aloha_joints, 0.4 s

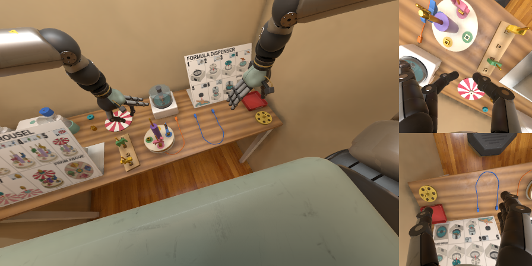R joints -29 137 26 120 -58 27 61, 458 -322 267, 0 0 -100, 0 100 0, 126, tips 0 -75 145, 23 74 147, 0 74 147, -23 74 147. L joints 114 35 -120 98 -66 17 93, 566 195 195, 4 -8 -100, -51 85 -9, 26, tips 0 23 145, 23 -101 131, 0 -21 147, -23 -100 131. Torso joints 718. Base. Camera 121 -19 669, 50 -14 -86, -27 -96 0
[1.985, 0.617, -2.097, 1.717, -1.151, 0.293, 1.625, 0.21, 0.000, 0.023, 0.145, 0.023, -0.101, 0.131, 0.000, -0.021, 0.147, -0.023, -0.100, 0.131, -0.507, 2.386, 0.449, 2.096, -1.007, 0.479, 1.060, 1.00, 0.000, -0.075, 0.145, 0.023, 0.074, 0.147, 0.000, 0.074, 0.147, -0.023, 0.074, 0.147, 0.718, 0.000, 0.000, 0.000]

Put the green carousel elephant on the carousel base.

[1.917, 0.677, -2.167, 1.589, -1.108, 0.303, 1.185, 0.20, 0.000, 0.023, 0.145, 0.023, -0.103, 0.129, 0.000, -0.021, 0.147, -0.023, -0.103, 0.129, -0.505, 2.385, 0.449, 2.097, -1.008, 0.480, 1.059, 1.00, 0.000, -0.075, 0.145, 0.023, 0.074, 0.147, 0.000, 0.074, 0.147, -0.023, 0.074, 0.147, 0.718, 0.000, 0.000, 0.000]
